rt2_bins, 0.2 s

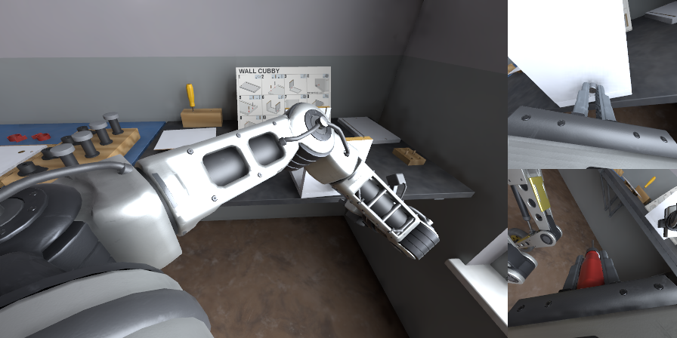R 300 -173 758, 2 93 -38, 63 28 72, 27. L 572 202 846, 47 85 -24, 66 -52 -54, 12. Base. Head 46 35. Camera 101 62 1214, 57 58 -58, 71 -70 0

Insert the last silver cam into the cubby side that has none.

0 128 128 128 128 128 128 216 128 128 127 128 128 128 255 128 128 128 128 128
